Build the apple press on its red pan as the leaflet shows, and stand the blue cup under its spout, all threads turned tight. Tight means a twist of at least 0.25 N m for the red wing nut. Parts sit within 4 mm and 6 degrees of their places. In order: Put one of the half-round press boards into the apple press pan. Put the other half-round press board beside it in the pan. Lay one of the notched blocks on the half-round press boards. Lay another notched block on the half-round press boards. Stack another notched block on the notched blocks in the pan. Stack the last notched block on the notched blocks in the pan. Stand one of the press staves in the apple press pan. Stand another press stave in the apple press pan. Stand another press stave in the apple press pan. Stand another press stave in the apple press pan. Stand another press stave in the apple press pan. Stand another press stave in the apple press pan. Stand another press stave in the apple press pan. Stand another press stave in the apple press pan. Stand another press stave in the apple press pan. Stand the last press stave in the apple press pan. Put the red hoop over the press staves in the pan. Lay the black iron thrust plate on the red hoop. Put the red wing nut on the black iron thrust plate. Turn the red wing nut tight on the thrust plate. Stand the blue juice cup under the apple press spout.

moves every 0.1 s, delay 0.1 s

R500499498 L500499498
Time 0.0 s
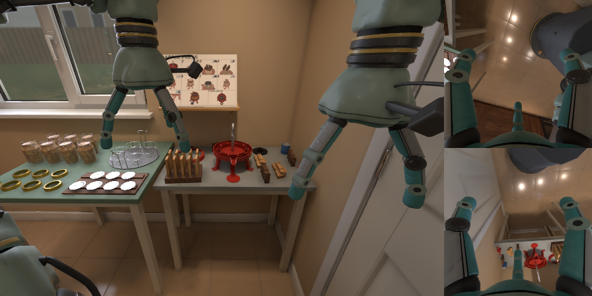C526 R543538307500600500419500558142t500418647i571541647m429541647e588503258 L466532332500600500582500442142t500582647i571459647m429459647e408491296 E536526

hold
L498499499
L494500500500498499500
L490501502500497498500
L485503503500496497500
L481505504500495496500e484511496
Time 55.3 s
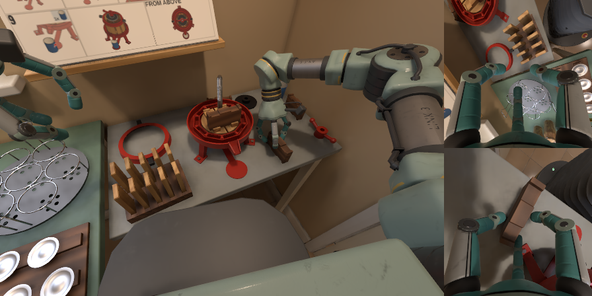C551 R545620356520591464409503458050t500467646i528516647m471517647e585546332 L433549305520595526544515411048t500532646i528484647m472484647e366522258 E489551

hold
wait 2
Rt500504500i496498500m504498500
Rt500512500i489494500m511494500
Ri489494500m511494500
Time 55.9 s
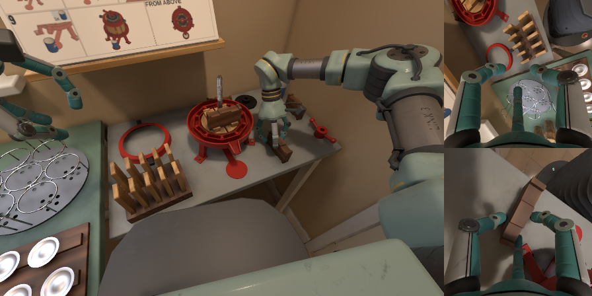C551 R546620356520591464409503458041t500472647i525515647m475515647e585546332 L433549305520595526544515411048t500532646i528484647m472484647e366522258 E489551

Rt500506500i495497499m505497499
Rt500508496i490493494m510493494
Rt500520489i476485484m524484484
Rt500531480i466479472m534478472
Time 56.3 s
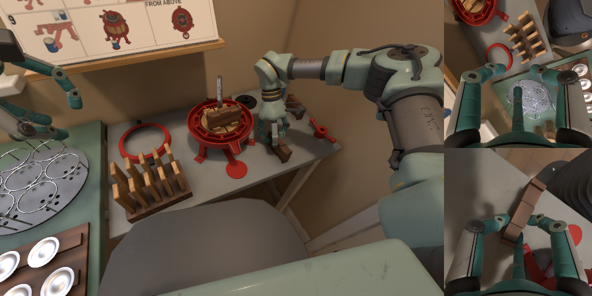C551 R546620356520591464409503458023t500476646i513511644m486511644e585546332 L433549305520595526544515411048t500532646i528484647m472484647e366522258 E489551

Rt500532480i474480478m526480478
R500497499500499500500t500534480i480479481m521479480
R501488497500493500500i481479482m520479481
R502477495500485500500t500532481i481478482m520478481
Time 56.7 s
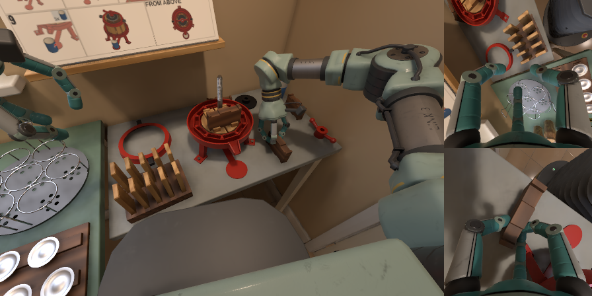C551 R546619356520591464410503457015t500477646i505511640m494511641e585545332 L433549305520595526544515411048t500532646i528484647m472484647e366522258 E489551

R504465492500473500500i479480479m522480479
R505458490500464500500
R505454488500458500500
R504453487500456500500
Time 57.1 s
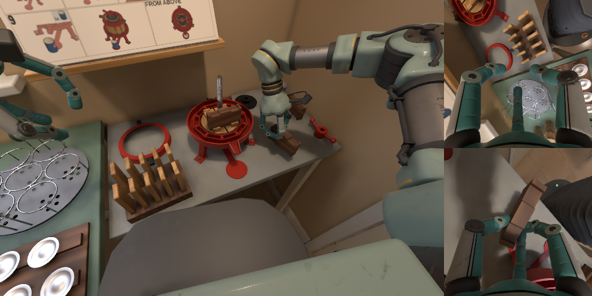C551 R548605353533592476436503423015t500477645i505511640m494511641e585534330 L433549305520595526544515411048t500532646i528484647m472484647e366522258 E489551

R504453487499455499500
R504455487499455499500
R503457488500455499500
R503459488500455500500
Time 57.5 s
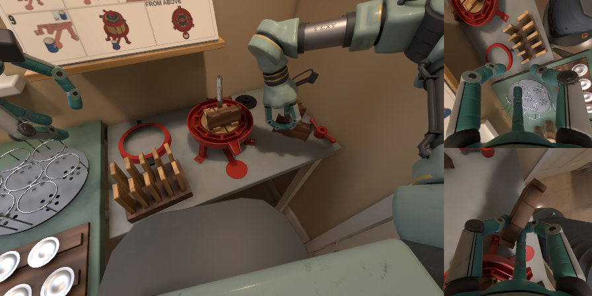C551 R549591350541591496483503402015t500477645i505511640m494511641e586519325 L433549306520595526544515411048t500532646i528484647m472484647e366522258 E489551

R503460488500455500500
R503460489500456500500
R503459489500456500500
R504458490499456500500
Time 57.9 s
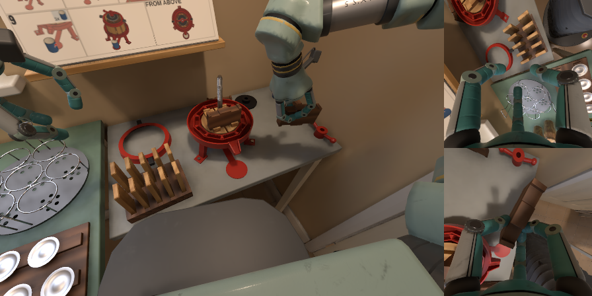C551 R549579348538591514528503404015t500477645i505511640m494511641e592508317 L433549306520595526544515411048t500532646i528484647m472484647e366522259 E489551

R505454490499455500500e525473465
R505451491500456499500
R504453492500459500500
R502460494500465500500
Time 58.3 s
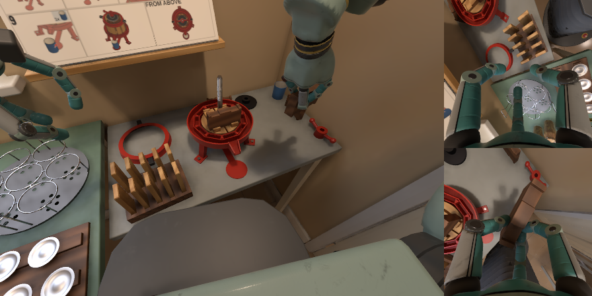C551 R550562345525591532575503433015t500477645i505511640m494511641e601500305 L433549306520595526544515411048t500532646i528484647m472484647e366522259 E489551

R501474497500477500500
hold
hold
R500498499500499500500
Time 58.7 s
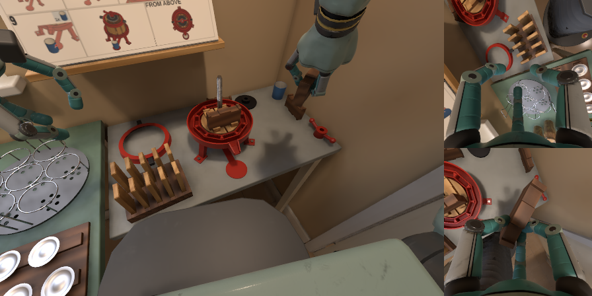C551 R550558345520591536584503445015t500477645i505511640m494511641e605499300 L433549306520595526544515411048t500532646i528484647m472484647e366522259 E489551

hold
hold
hold
B500499504
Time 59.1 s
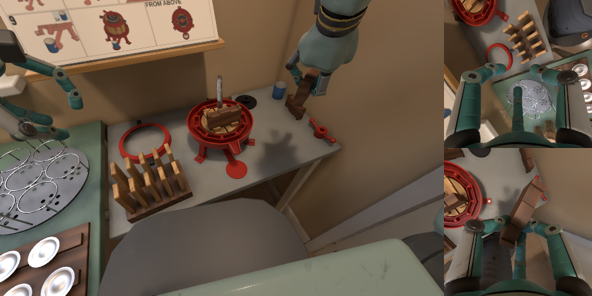C551 R550558345520591536584503446015t500477645i505511640m494511641e605499300 L433549306520595526544515411048t500532646i528484647m472484647e366522259 E489551

B499494515
B499488532
B499482549
B499477561
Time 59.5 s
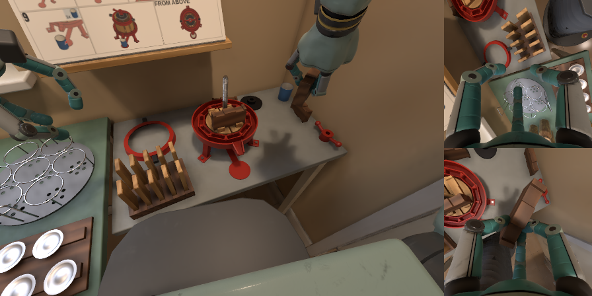C551 R551558345520591536584503446015t500477645i505511640m494511641e606499300 L433549306520594526544515411048t500532646i528484647m472484647e366522259 E489551

B499473570
B499472574
B499473574
B499475568
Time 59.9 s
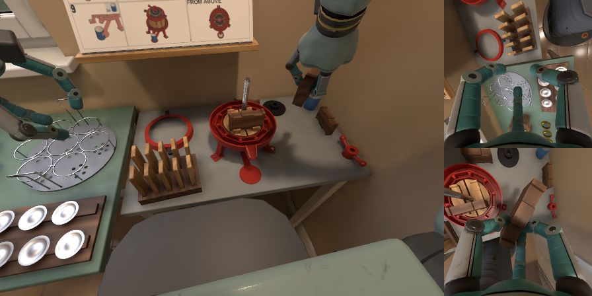C551 R550558345520591536584503446015t500477645i505511640m494511641e605499298 L433549306519595526544515411048t500532646i528484647m472484647e365522262 E489551

B499478558
B499484543
B499490526
hold
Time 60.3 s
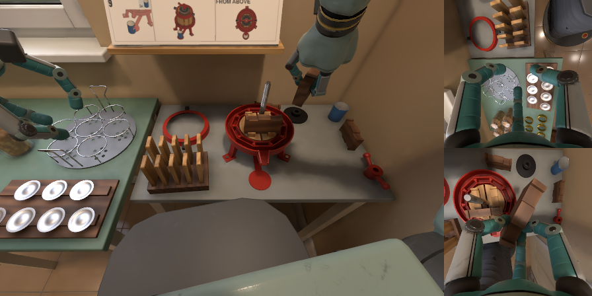C551 R550558345520591535584503446015t500477645i505511640m494511641e604499300 L433549306519595526544515411048t500532646i528484647m472484647e365522259 E489551

hold
hold
R513490510500497500500 B500500500
R528481524500494500500
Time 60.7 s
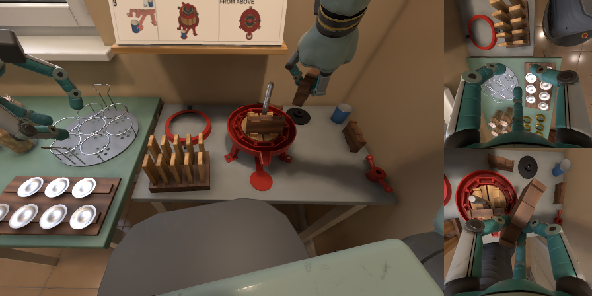C551 R551558345520591536584503446015t500477645i505511640m494511641e606499300 L433549306520595526544515411048t500532646i528484647m472484647e366522259 E489551

R541472540500489500500
R544469551501484500500e518514493
R535470560501475500500e510516503
R524475565501467500500
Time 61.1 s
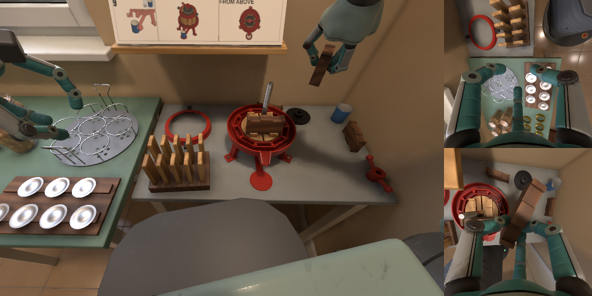C551 R563548361513592538592503461015t500477645i505511640m494511641e612503297 L433549306519595526544516411048t500532646i528484647m472484647e366522259 E489551

R510483563501460500500
R502492556501457499500
R497499544501455499500
R495506534501455500500
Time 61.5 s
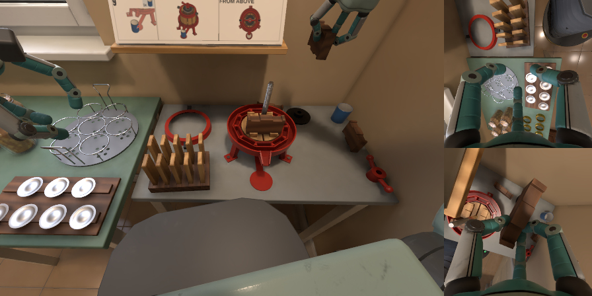C551 R566545381495592539600503507015t500477645i505511640m494511641e610507302 L433549306519595526544515411048t500532646i528484647m472484647e366522259 E489551

R496511523501454500500
R497517514501454501500
R497522504501454500500
R496527495501455500500
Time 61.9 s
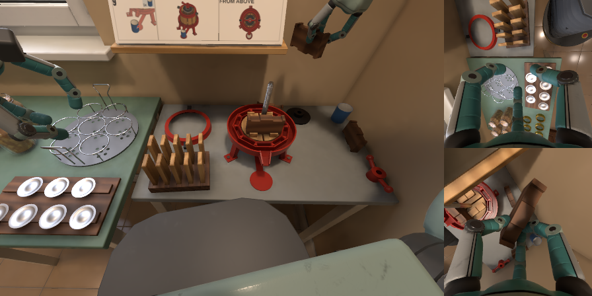C551 R564550387475592531583504556015t500477645i505511640m494511641e609513307 L433549306519595526544515411048t500532646i528484647m472484647e366522258 E489551

R492533485501455500500
R487539477501455501500
R478546470500456501500
R468551466500459500500
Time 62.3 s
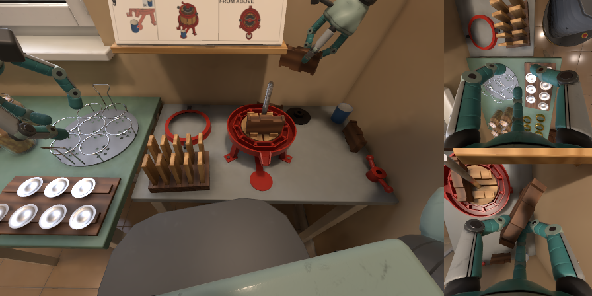C551 R559563381462591515544503590015t500477645i505511640m494511641e612521309 L433549306519595526544515411048t500532646i528484647m472484647e366522259 E489551

R458553467500464500500e496518512
R451551470500470500500e490517516
R450544477500477500500
R455536483500484500500
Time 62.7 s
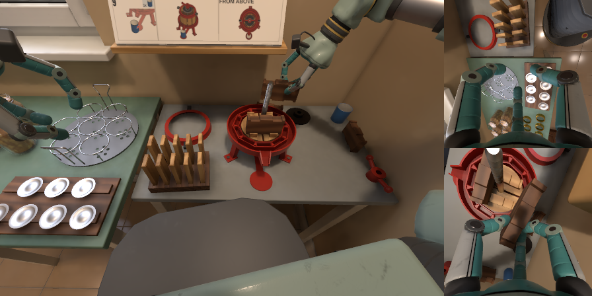C551 R545581371460591500508503600015t500477645i505511640m494511641e610527313 L433549306519595526544515411048t500532646i528484647m472484647e366522259 E489551

R469522490500491501500
hold
hold
hold
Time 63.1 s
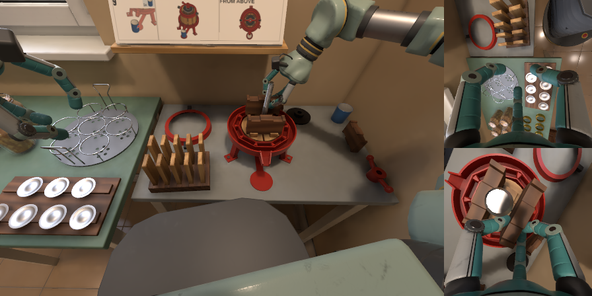C551 R537586368459591497500503600015t500477645i505511640m494511641e607530316 L433549306520595526544515411048t500532646i528484647m472484647e366522258 E489551

hold
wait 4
R500498500
hold
hold
